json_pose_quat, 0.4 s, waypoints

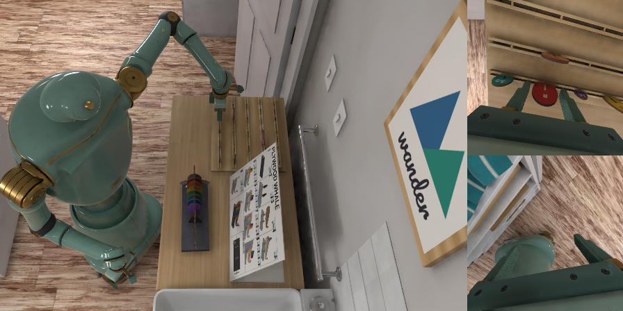R 320 -221 610, 0 0 -100, 0 -100 0, 110. L 297 512 850, 0 0 -100, 53 -85 0, 58. Base. Camera 842 -410 2200, -24 48 -85, 85 52 5
{"right": {"position": [0.320, -0.221, 0.610], "rotation": [0.001, 1.000, 0.000, 0.001], "gripper": 0.110}, "left": {"position": [0.297, 0.512, 0.850], "rotation": [0.002, 0.961, 0.275, -0.001], "gripper": 0.058}, "base": [0.000, 0.000, 0.000]}

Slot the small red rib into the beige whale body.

{"right": {"rotation": [0.000, 1.000, 0.000, 0.000]}, "left": {"position": [0.298, 0.512, 0.851], "rotation": [0.001, 0.962, 0.272, 0.001], "gripper": 0.042}, "base": [0.000, 0.000, -0.001]}
